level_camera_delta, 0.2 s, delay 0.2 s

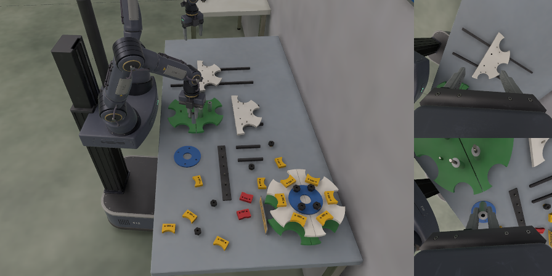R -75 1033 1084, 0 100 -1, 96 -1 -28, 18. L -88 944 1621, 0 100 0, 88 0 48, 81. Base. Camera 2036, -1 74 67, 100 1 0

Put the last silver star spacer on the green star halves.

R453497602500470501490 L500500500 B500500500
